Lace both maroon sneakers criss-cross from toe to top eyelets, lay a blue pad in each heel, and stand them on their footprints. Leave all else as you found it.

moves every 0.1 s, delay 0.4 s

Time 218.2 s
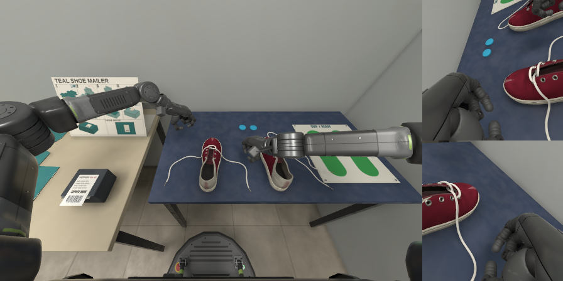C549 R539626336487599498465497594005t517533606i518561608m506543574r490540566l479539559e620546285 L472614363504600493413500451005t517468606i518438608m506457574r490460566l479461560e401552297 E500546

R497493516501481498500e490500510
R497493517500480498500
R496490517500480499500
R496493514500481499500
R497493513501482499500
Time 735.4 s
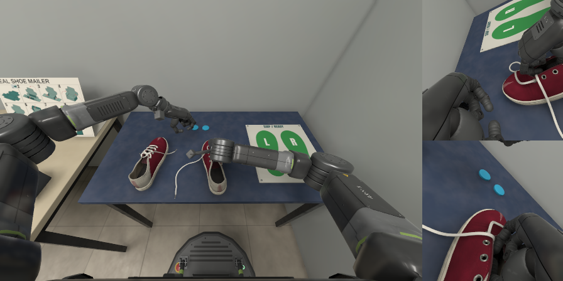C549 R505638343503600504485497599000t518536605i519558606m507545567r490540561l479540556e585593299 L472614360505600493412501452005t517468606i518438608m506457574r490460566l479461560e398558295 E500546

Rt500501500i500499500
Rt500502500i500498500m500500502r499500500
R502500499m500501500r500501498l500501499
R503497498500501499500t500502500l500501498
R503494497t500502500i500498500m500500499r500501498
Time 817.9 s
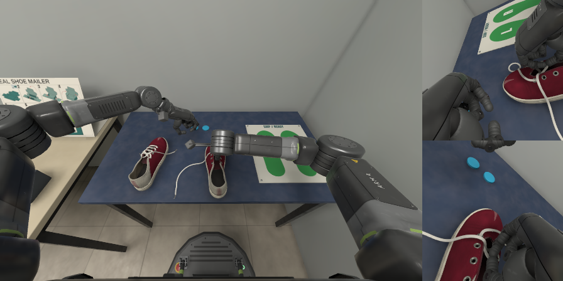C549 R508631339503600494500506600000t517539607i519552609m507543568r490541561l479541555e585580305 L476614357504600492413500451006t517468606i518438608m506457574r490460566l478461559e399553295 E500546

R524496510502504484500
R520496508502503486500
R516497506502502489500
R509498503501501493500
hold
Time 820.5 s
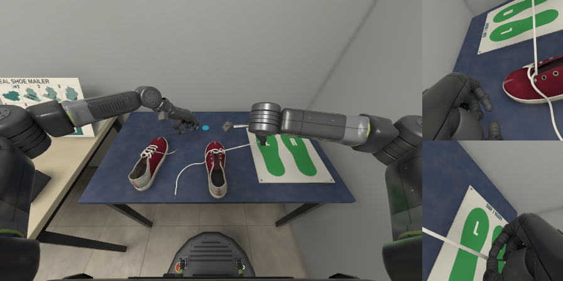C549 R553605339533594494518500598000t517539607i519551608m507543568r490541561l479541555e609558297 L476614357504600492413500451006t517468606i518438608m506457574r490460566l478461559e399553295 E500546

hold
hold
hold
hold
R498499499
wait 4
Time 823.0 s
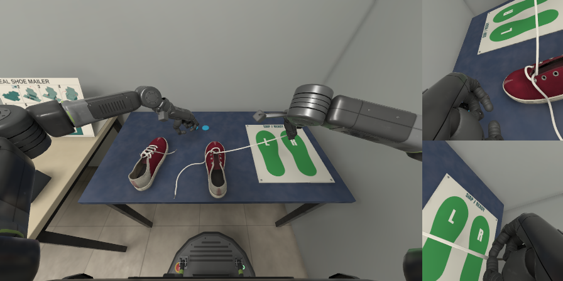C549 R571593336533594494519499598000t517539607i519551608m507543568r490541561l479541555e623553283 L475614357504600492413500451006t517468606i518438608m506457574r490460566l478461559e399553296 E500546

hold
hold
hold
hold
hold
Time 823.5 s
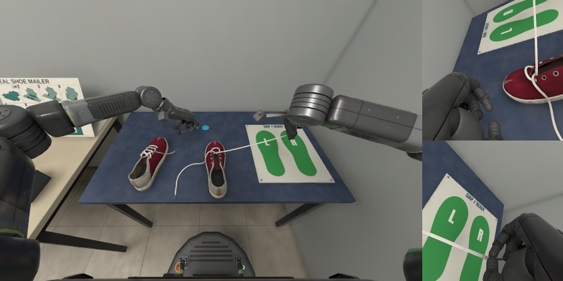C549 R571593336533594494519499598000t517539607i519551608m507543568r490541561l479541555e623553283 L476614357504600492413500451006t517468606i518438608m506457574r490460566l478461559e399553296 E500546

hold
hold
hold
hold
hold
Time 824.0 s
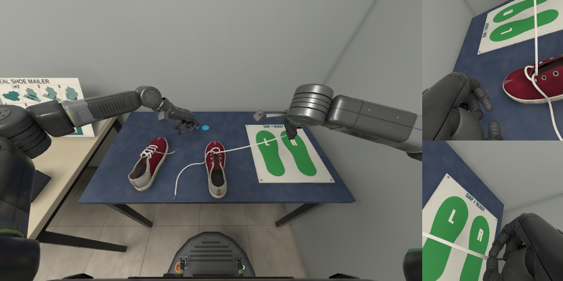C549 R571593336533594494519499598000t517539607i519551608m507543568r490541561l479541555e623553283 L475614357504600492413500451006t517468606i518438608m506457574r490460566l478461559e399553296 E500546

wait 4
R502497499
R504495499499500500500
R506494499
R506494499
R506495499
R505495499
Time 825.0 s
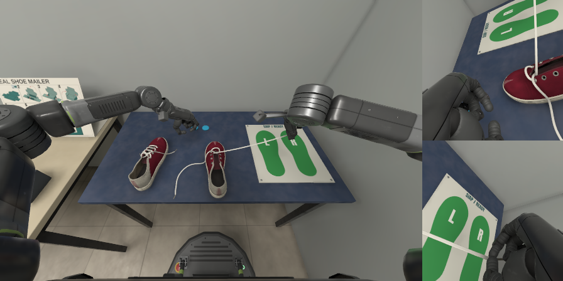C549 R571593336533594494519499598000t517539607i519551608m507543568r490541561l479541555e623553283 L475614357504600492413500451006t517468606i518438608m506457574r490460566l478461559e399553296 E500546

hold
hold
hold
R491510500500500501500
R481523502501500503500e492507511
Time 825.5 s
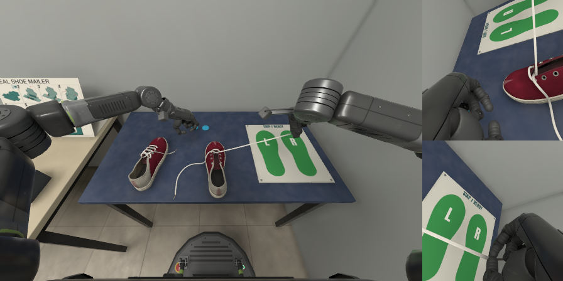C549 R574591336533594493519500598000t517539607i519551608m507543568r490541561l479541555e625552281 L475614357504600492413500451006t517468606i518438608m506457574r490460566l478461559e399553296 E500546

R472536503501500506500e489513514
R469542504502500507500e487518515
R471547504502501507500 L500499499501500500500
R478548503502502506500
R495544499501506504500
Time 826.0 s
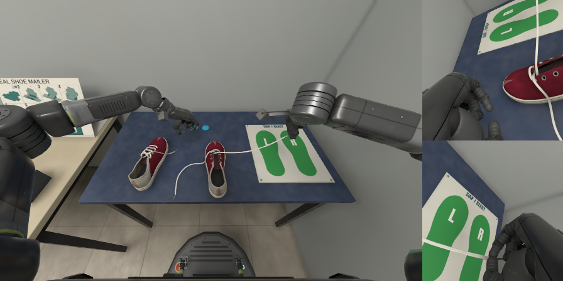C549 R571595337531595494519500598000t517539607i519551608m507543568r490541561l479541555e623554283 L475614358504600492413500451006t517468606i518438608m506457574r490460566l478461559e399553296 E500546

R509538494501512502500 L499498499
R511527489501517501500
R504516486501519500500e492510506
R498510484500520500500
R496509483500520500500
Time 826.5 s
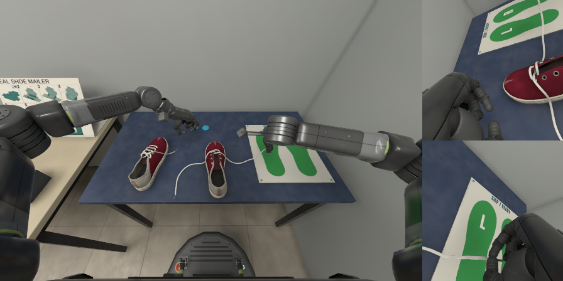C549 R559618338521598495523501597000t517539607i519551608m507543568r490541561l479541555e618565288 L476614357504600493413500451006t517468606i518438608m506457574r490460566l478461559e399553295 E500546

R496508482500520500500e486509510
R496508482500520499500e486502512
R495508481500520500500e486497513
R493510480501520500500e485495514
R488514477502520501500e483497515
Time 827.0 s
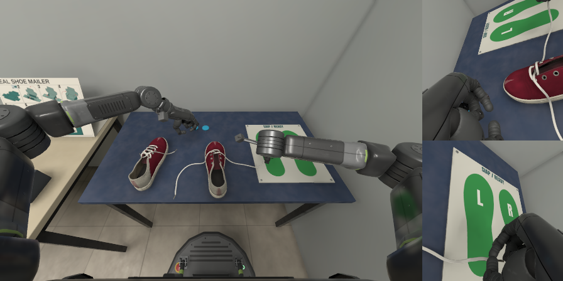C549 R561627332517598489552500585000t517539607i519551608m507543568r490541561l479541555e614571290 L475614357504600493413500451006t517468606i518438608m506457574r490460566l478461559e399553295 E500546

R483519475504519503500e482507512
R480526473508515505500e485520505 L500499499
R481530472512511507500e491528497
R489528478515506509500e501525490
R497524485517502510500e509519486
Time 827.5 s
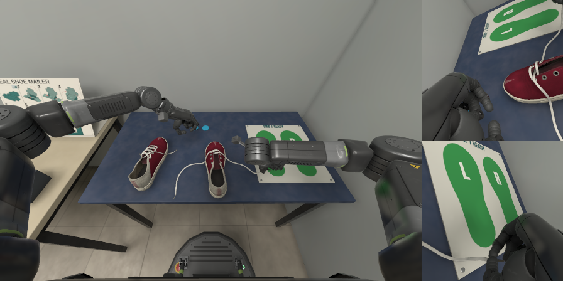C549 R558633322512598485578499562000t517539607i519551608m507543568r490541561l479541555e607571296 L475614358504600493413500451006t517468606i518438608m506457574r490460566l478461559e399553295 E500546

R501519490517500509500e512513485
R501515491515500508500
R501510489510500506500
R501507486505500503500m500500501
R501503489502500501500t500501498i500499498m500500502r500500501l500500501
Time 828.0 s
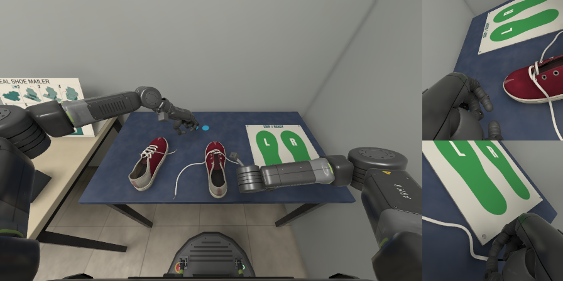C549 R551647311498600505588499548000t517539607i519551608m507543568r490541561l479541555e605581294 L476614357504600493413500451006t517468606i518438608m506457574r490460566l478461559e399553295 E500546

Rt500497499i499505499r500500502l501498503
Rt500493500i499510500m500500502r500499505l500499504
Rm499500502l500499504
Rm499500502r500500502l500500502
Rm500500502r500500501
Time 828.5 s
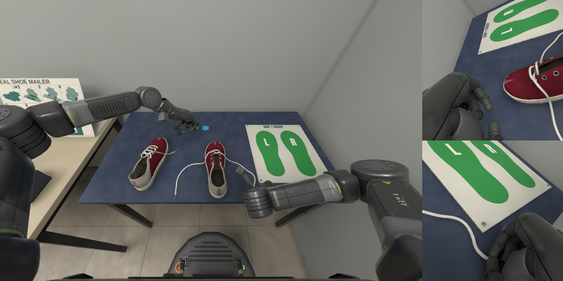C549 R551652307490597520588500548000t517539607i519552608m507543568r490541561l479541555e608586289 L475614358504600493413500451006t517468606i518438608m506457574r490460566l478461559e399554296 E500546

Rm500500502
Rm500500502
Rm500500502
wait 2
R499487500500497500500
R499475501500493500500
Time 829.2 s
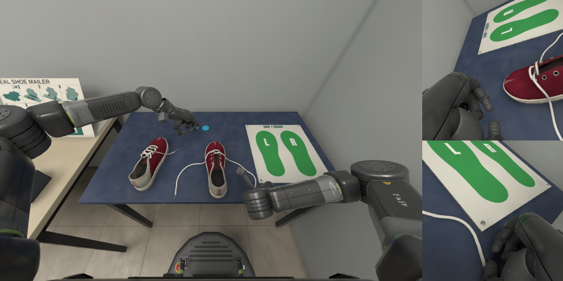C549 R551652307489597520588500548005t517532607i518562608m506543573r490540566l479539559e608586289 L476614358504600493413500451006t517468606i518438608m506457574r490460566l478461559e399554296 E500546

R500472501500488500500e511478501
R500477500501483500500e515476498
R500480501501480500500e517476494
R500482502500480500500e519477491
R500484506500480500500
R499486509500480499500
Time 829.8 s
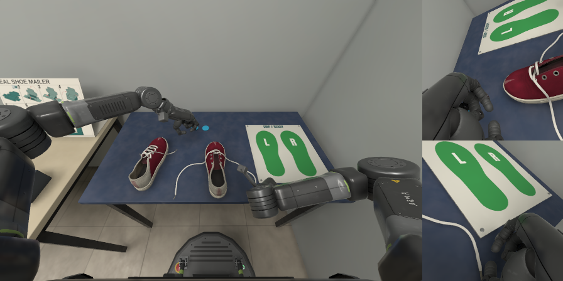C549 R551645307488598519583500555005t517532607i518562608m506543574r490540566l479539559e611582289 L476614358504600493413500451006t517468606i518438608m506457574r490460566l478461559e399553296 E500546

R498489512500480499500
R497491515500481499500
R497492517501481498500
R497492517501480498500e510482491
R497492516501480498500
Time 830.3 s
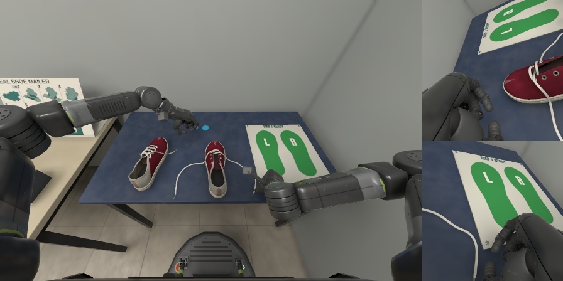C549 R550637310482597514559499580005t517532607i518562608m506543574r490540566l479539559e619570285 L475614358504600493413500451006t517468606i518438608m506457574r490460566l478461559e399553296 E500546

R497492516500480499500
R497492517500481499500
R497492516500481498500
R496492516501480498500
R496492516501480498500e504486496
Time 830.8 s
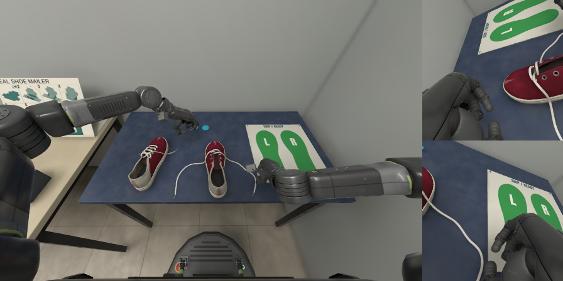C549 R549633317482598508529497596005t517532607i518562608m506543574r490540566l479539559e625561280 L475614357504600493413500451006t517468606i518438608m506457574r490460566l478461559e399553295 E500546

R497492517500481499500e502485498
R497492517500481498500e500485501
R496492516500480498500e498487503
R496492516501480498500e495485506
R497492516501480499500
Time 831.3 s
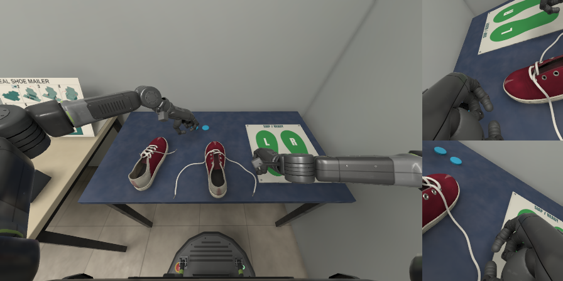C549 R547630326483599503495497600005t517532607i518562608m506543574r490540566l479539559e628556277 L475614358504600493413500451006t517468606i518438608m506457574r490460566l478461559e399553295 E500546

R497492516500481498500e494484508
R496492516500481498500e492488510
R496492516500480498500e491490511
R496491516501480498500e492493510
R496491516501480498500e491499511
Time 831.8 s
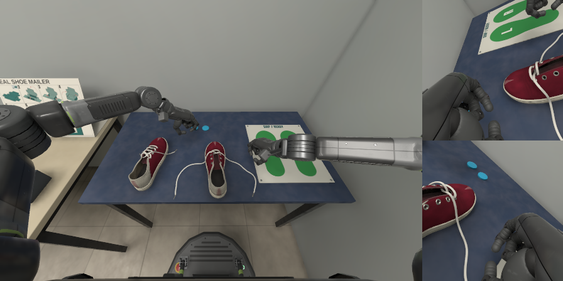C549 R545626334486599498461497592005t517532607i518562608m506543574r490540566l479539559e626548279 L475614358504600493413500451006t517468606i518438608m506457574r490460566l478461559e399553296 E500546

R496492516500480498500e492507511
R496492516500480498500
R497494514500481499500
R496492513501482499500
R497494509501487499500
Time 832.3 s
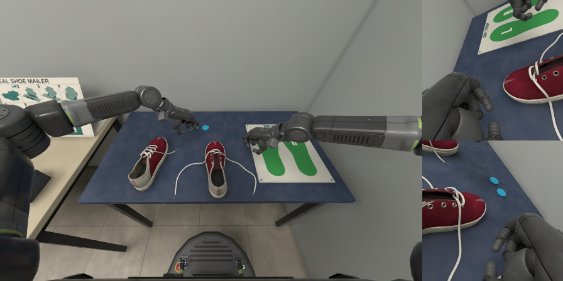C549 R544622343491599494433498574005t517532607i518562608m506543574r490540566l479539559e622544284 L475614357504600493413500451006t517468606i518438608m506457574r490460566l478461559e399553295 E500546

R498496505500491499500
R499497503500494500500
R499497502500495500500
R499498501
hold
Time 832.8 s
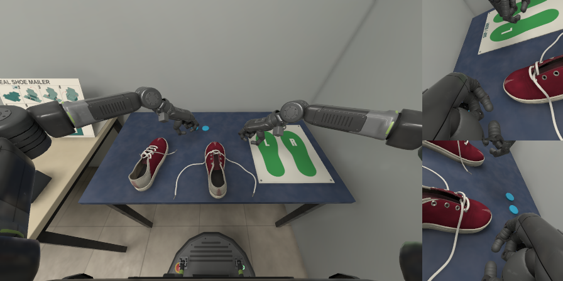C549 R542620350495600493414500551005t517532607i518562608m506543574r490540566l479539559e617549289 L475615358504600493413500451006t517468606i518438608m506457574r490460566l478461559e399554295 E500546

hold
hold
Rt500499501i499501502m500500501
Rt501493508i499510511m499501512r500499505l500499501
Rt501480516i498525517m498510532r499502527l501498515
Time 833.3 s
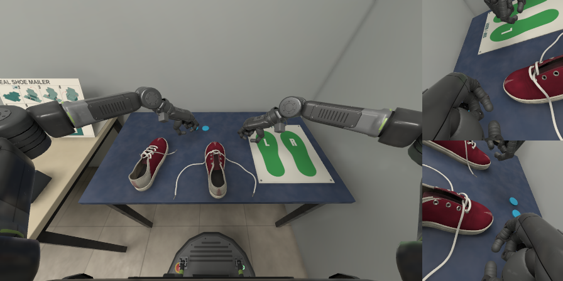C549 R542619352496600492411500545005t517532607i518562608m506543574r490540566l479539559e616551291 L475615358504600493413500451006t517468606i518438608m506457574r490460566l478461559e399554295 E500546

Rt500466516i502537513m497538547r497527550l499510538
Rt498467509i502532504m498560538r496555549l495542547
Rt498475501i505517499m500552518r498563527l492565527
Rt498488498i503506499m501527503r500536507l492555505
Rm501510499r501516498l499525494
Rr500508499l500508496
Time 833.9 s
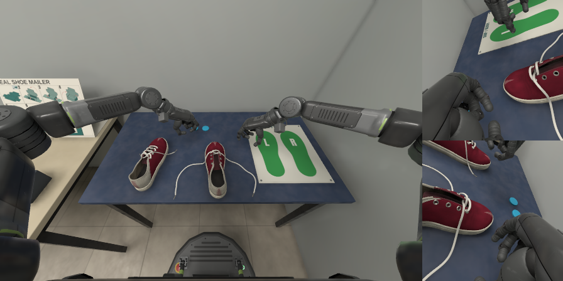C549 R542619352496600492411500545058t518506625i517595626m504564617r488550607l479540587e616551291 L475615358504600493413500451006t517468606i518438608m506457574r490460566l478461559e399554295 E500546

Rr500507499l501503498
Rl499505497 Le500506501
L500499499e499517499
Le499526498
Le501529498
